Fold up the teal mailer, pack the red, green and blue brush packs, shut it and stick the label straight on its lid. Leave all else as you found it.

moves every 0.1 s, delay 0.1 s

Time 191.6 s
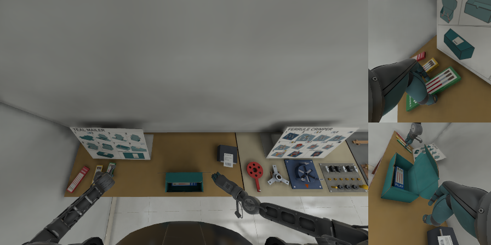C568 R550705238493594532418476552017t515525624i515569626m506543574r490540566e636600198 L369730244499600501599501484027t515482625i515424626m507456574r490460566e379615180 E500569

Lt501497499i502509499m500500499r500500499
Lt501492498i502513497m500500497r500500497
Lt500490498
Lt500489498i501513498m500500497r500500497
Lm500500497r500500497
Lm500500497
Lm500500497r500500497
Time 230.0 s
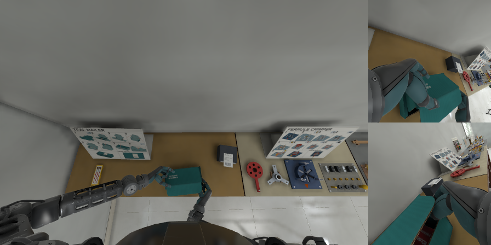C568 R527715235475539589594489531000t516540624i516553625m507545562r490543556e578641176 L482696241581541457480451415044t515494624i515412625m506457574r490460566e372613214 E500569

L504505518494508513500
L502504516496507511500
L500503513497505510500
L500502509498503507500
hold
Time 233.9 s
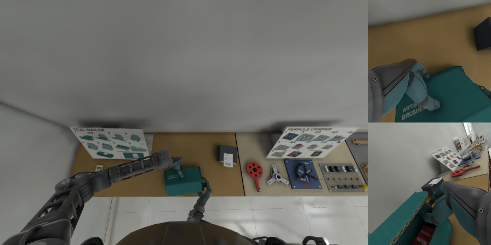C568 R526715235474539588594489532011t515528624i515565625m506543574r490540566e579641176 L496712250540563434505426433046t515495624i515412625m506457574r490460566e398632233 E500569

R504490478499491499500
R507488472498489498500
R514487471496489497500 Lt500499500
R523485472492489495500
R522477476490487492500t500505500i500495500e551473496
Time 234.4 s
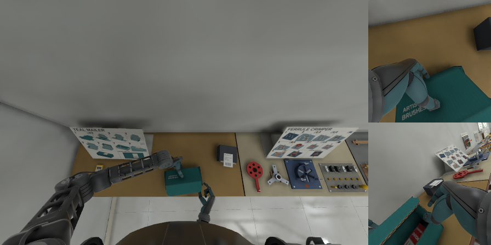C568 R530710223463544582588488546011t515528624i515565625m506543574r490540567e593634171 L496712250540563434505426433045t516495624i515412625m506457574r490460566e398632233 E500569

R512468482490486491500e548472500
R495461489493485491500t500505500i500495500e537476502
R481459493495485492500t500504500i500494500e525482501
R469467498498486493500t500504500i500495500 Lt499499500
R459482504502489496500t500501499i500498499r500500499
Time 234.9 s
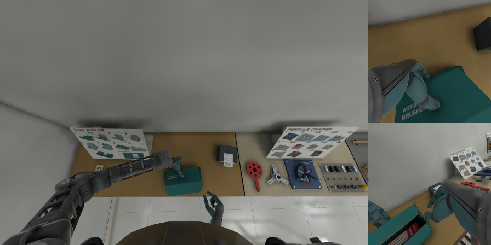C568 R530693216452561564572484568001t515535624i516558626m506543574r490540567e610623171 L496712250540563434505426433045t516495624i515412625m506457574r490460566e398632233 E500569

R450495508505491499500t501506498i501494498m500500499r500501498
R447503510506493500500t500501500i500497500m500500501r500500499
R452504509505495500500t501505499i501494499m500500499r500500499
R459504508504496500500t501508498i502492497m500500497r500500497e470519505
R472503505503497500500t500499501i500503501m500500501r500500501 Lt499499500
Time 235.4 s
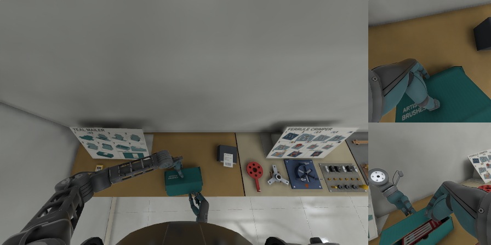C568 R506691220446557562562477575000t515539623i517552625m506543573r490540565e595633171 L496711250540563434505426433045t515494624i515412625m506457574r490460566e398632233 E500569

R487502503i499505501m500500502
R497501500
hold
Lt500499500
R501501499 Lt501499500
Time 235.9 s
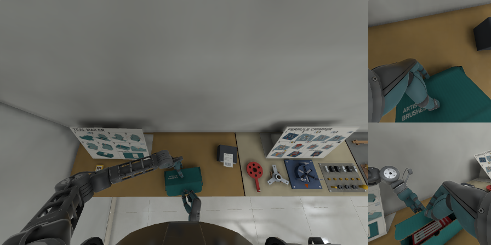C568 R500692221445556562560475576000t515537625i516556625m506543575r490540566e592634172 L496712250540563434505426433045t515494624i515412625m506457574r490460566e398632233 E500569

R501506497500499500500 L500500499501499500500
R501512494500498500500 L500500498t502499500
R501516493500498500500 L500499496500498500500
R501517494500498500500 L500499496
R501518496 L501500496500498500500t502500500
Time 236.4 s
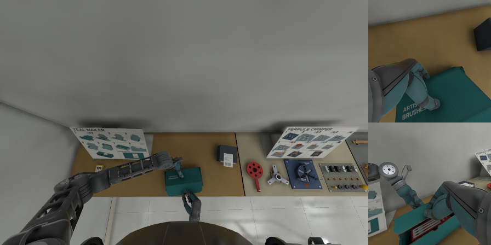C568 R501698218443556561558475577000t516538624i516556625m506543575r490540566e591635172 L496711249541563435507426433044t516494624i515412625m506457574r490460566e397632232 E500569

R500519498t499500500 L501500497
R500518501 L501500497502499500500
R499518505 L500500498503499500500t499501500
R499517509 L500500498503499500500
R499515511 L500500499503500501500t497501500
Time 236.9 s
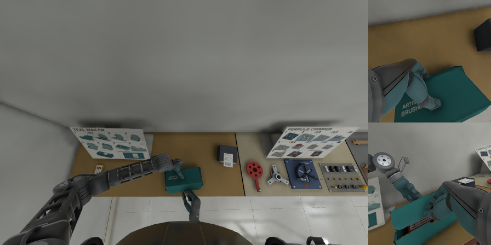C568 R501707220443556560558475578000t515538624i516555625m506543575r490540566e587638174 L496711248543566438508429431045t517494624i515412625m506457574r490460566e396632230 E500569

R498513513 L500500499504500501500t498500500
R498511514 L500501499504500501500
R499507511i499503502 L500501498t499500500
Ri499505502
Ri499506502
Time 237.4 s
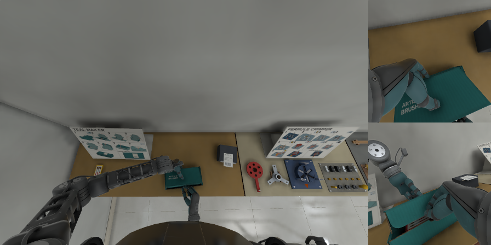C568 R500711224443556560558475578000t515538625i517552625m506543575r490540566e585639176 L496711248542569440509432428045t516494624i515411625m506457574r490460566e396632229 E500569

Ri499507502 Lt498500500i500502500
Ri498508502
Ri498509502 L500501501503501500500
L500502504509502501500
Ri498509502 L500503504513502501500
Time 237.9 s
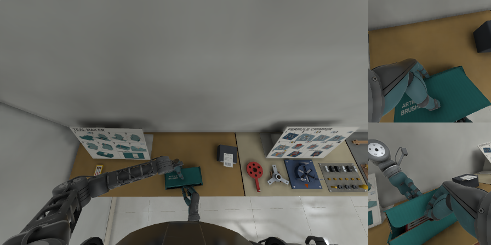C568 R500711224443556560558476578000t515538625i516553625m506543575r490540566e585639176 L496712249541571443508435424047t516497624i515413625m506457574r490460566e396633229 E500569

Ri498509502 L499505500514501502500
R500500499i498509502 L499505497512500502500t498494500i500499500
R500501492500502501500i498509502 L500504496508500501500t497493500
R505500485e499499496 L500504498505500501500t497493500
R512496477e507495494 L499503499t497492500
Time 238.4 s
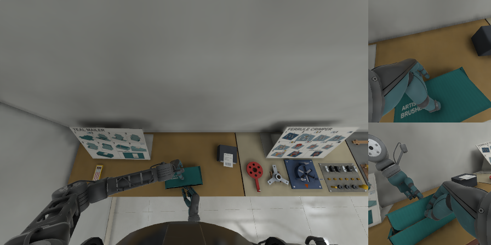C568 R501711220443556561559476577000t515538625i515562627m506544575r490540566e584639175 L496713249539580455509448415048t516497624i515412625m506457574r490460566e396633225 E500569

R524491474i500500499e519490492 L499503499504500501500
R534486473i501494499e529485491 L499504498506500500500t497492501
R542484480i501494499e536482494 L499505496510500501500t498492501
R547484488e539480499 L500506496516500502500
R545486495e536480502 L500508495519500503500
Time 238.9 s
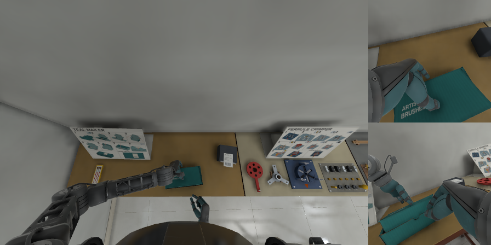C568 R520704210443556561559476577000t515538624i516557626m506543575r490540566e599631173 L496714248538587468509462408045t515494625i515412625m506457574r490460566e396634221 E500569

R539489497e530483504 L500509495520500502500t498493500
R526492498e520488503 L500509497516500502500
R512496499 L499509498509500501500t499494500
R503499501 L499507501
Lt500496500
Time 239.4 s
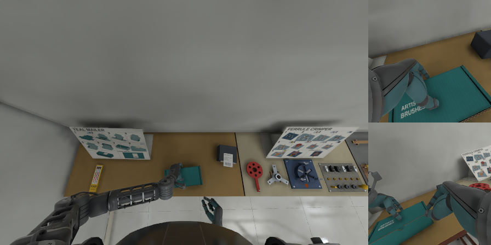C568 R529702209443556561559476577000t515538625i516556626m506543575r490540566e608626174 L496718248536592483509478403044t515493625i515412625m506457574r490460566e397636215 E500569

L499504501t501497500
hold
Lt501496500
R502500501501500499500t500495500i499505500 L500501501t501496500
R510501507504500495500t500489500i499511500 L500494503t502496500e498498504
R520502515508499490500 L499486506502501500500t500493500i500507500e494496507
R527503522511497487500t500493500 L496483506503508501500t499488500i500513500
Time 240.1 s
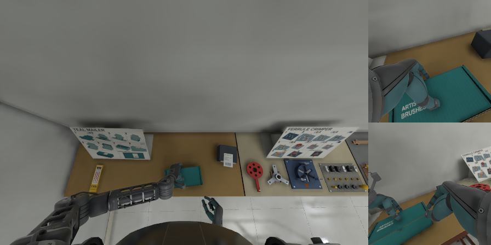C568 R533702212447556563557468576010t515529625i515565626m506544575r490540566e609626175 L496715249536592484509479403040t516490624i515413625m506457574r490460566e396636216 E500569

R530504524512497486500 L492486502505515502500i500512500
R530504524512497485500 L490491498506519503500t499491500i500512500
R529504524513497485500 L490493497506520503500t500492500i500512500
R530504524513497485500 L491494497506520502500t500491500i500511500
R530504523512497485500 L491494498506520502500t500492500i500505500
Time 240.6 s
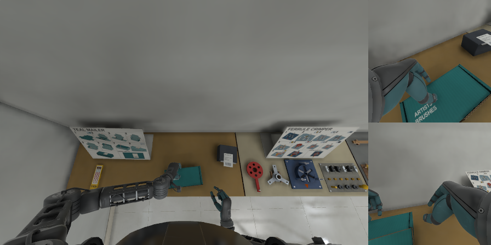C568 R547704223456554572543443570014t515527625i515567626m506544575r490540566e613625180 L492710249528594483484487402018t515477625i515431625m506457574r490460566e389630221 E500569

R530504523512497485500 L490495497506520503500t500496500i500504500
R530504523512497486500 L491495497505520503500t500499500
R530505524513497486500e503502515 L491495497505520502500t500495498i501507498m500500499r500500499e488484515
R530505525513497485500e502503516 L490495497506521502500t500497499i500503499m499500500r500499500
R530507527512497485500 L490494497506521503500t500499500i500499500r500499500
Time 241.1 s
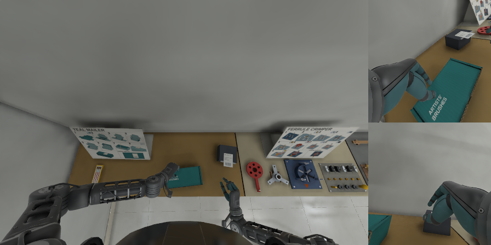C568 R563706236465547581520419555014t515527625i515567626m506544575r490540566e615626187 L486708247517597485448496415005t515468623i516440624m506457574r490460566e382622227 E500569

R529510528511498487500 L491495497506520503500m500500501r500500501
R521516527507499492500 L491495497505520503500
R510519523503499496500 L491495497505520502500
R502514514 L490494497506520502500
R501506506 L490495496506520502500
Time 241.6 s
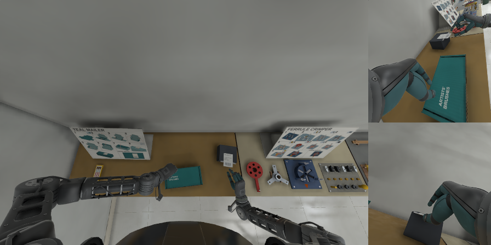C568 R572713248469542585507412546014t515527625i515567626m506544575r490540566e611631193 L481705246508599491422500437007t515469624i515437625m506457575r490460567e378615232 E500569

L491495496506521503500
L491494497506521503500
L490494497506520503500
L489495496505519503500e497482517
L493497497503512502500e499487514
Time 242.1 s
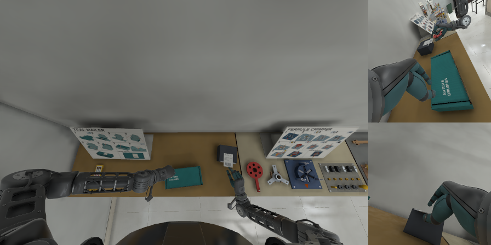C568 R573713248469542585507412547014t515527625i515567626m506544575r490540566e611631193 L477703244502600499406501465007t515469624i515437625m506457575r490460567e376607239 E500569

Le500494508
hold
hold
hold
R501502507
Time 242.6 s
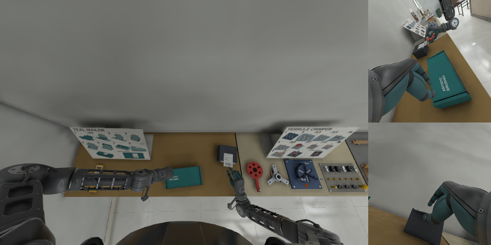C568 R573713248469542585507412547014t515527625i515567626m506544575r490540566e611631193 L476702244501600500404501472007t515469624i515437625m506457575r490460567e376605241 E500569

R501503514
R502503519
R502501517
R502500509
hold
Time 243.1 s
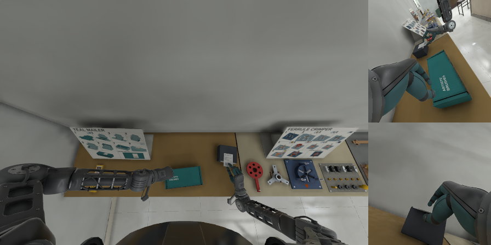C568 R574714255469542585507412547014t515527625i515567626m506544575r490540566e610632195 L476702244501600500404501472007t515469624i515437625m506457575r490460567e376605241 E500569

R500500500
L500500500500501500500
hold
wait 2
Rt500506500i500493500
hold
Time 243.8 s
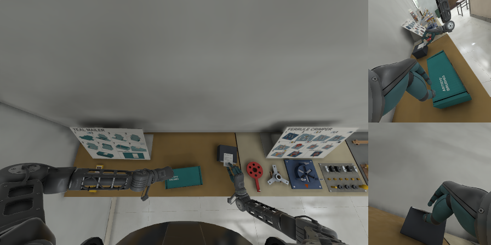C568 R574714255469542585507412547014t515527625i515567626m506544575r490540566e610632195 L476702244501600500404501473007t515469624i515437625m506457575r490460567e376605241 E500569

Rt500506500i500492500
Rt500505500i501492500
Rt500505500i501492500
Rt500505500i501492499
Rt500505500
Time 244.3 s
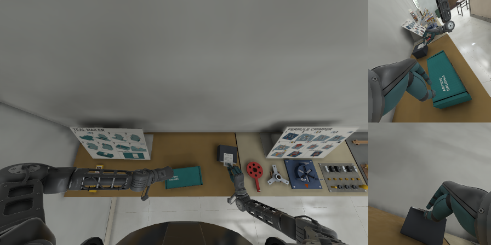C568 R573714255469542585507412547000t515536625i516555626m506543575r490540566e610632195 L476702244501600500404501473007t515469624i515437625m506457575r490460567e376605241 E500569

Rt500505500
Rt500506500
Rt500504498i501495498m500500499
Rt501507497i502490497m500500497r500500498
Rt501511495i502486494r500500497
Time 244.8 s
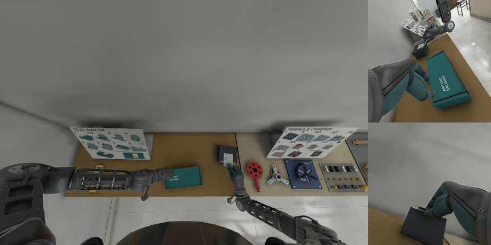C568 R573714255469542585507412547000t515539625i517552626m506543574r490540566e610632195 L476702244501600500404501473007t515469624i515437625m506457575r490460567e376605241 E500569

Ri502487495m500500497
Rm500500497r500500497
Rm500500497r500500497
R500497501m500500497
R500491503m500500497r500501497
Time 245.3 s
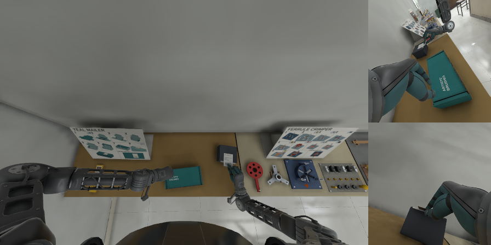C568 R573714255469542585507412546000t515540624i517551625m506544569r490540561e611631195 L476702244501600500404501473007t515469624i515437625m506457575r490460567e376605241 E500569

R501485505
R501482505m501500497r500501497
R501482506
R501483505m500500497r500501498e514488504
R501482504
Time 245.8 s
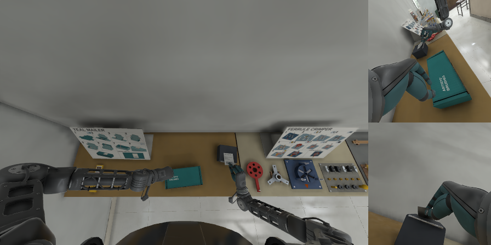C568 R574706258469543585507412547000t515540624i517550625m507544565r490541558e618625195 L476702244501600500404501473007t515469624i515437625m506457575r490460567e376605241 E500569

R501480503
R499478501t502510497m500501499r500501499
R495475499
R483479495501498500500
R465489487501497500500
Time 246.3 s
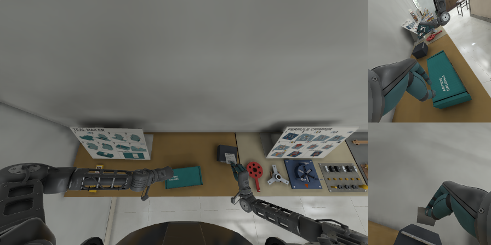C568 R573696259469543585507412547000t515540624i517550625m506545563r490543556e625618195 L476702244501600500404501473007t515469624i515437625m506457575r490460567e376605241 E500569

R450499481500496501500
R444503478500495501500
R445503479500495500500e481518495
R446503479500495500500e480519496
R445503480500495500500
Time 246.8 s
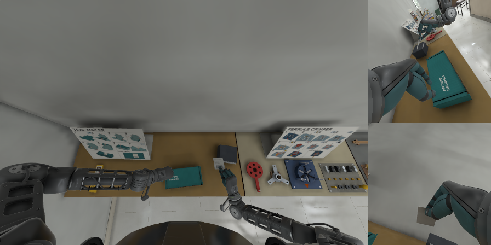C568 R545695248462542582503412547000t515540624i517550625m506545563r490543556e617626192 L476702244501600500404501473007t515469624i515437625m506457575r490460567e376605241 E500569

R445504480500495500500 L499500500
R445503479500494500500
R446503479500495500500
R449505481500495500500
R453508484499496500500e470516498
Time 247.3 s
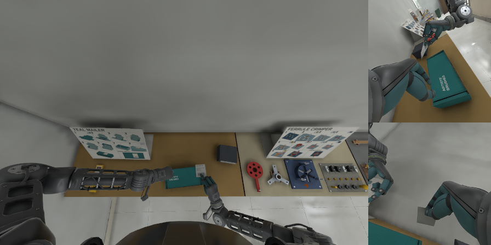C568 R518697238456542579500411547000t515540624i517550625m506545563r490543556e603635188 L476702244500600500404501473007t515469624i515437625m506457575r490460567e376605241 E500569

R461511490
R470514495
R480512497
R491506499
hold
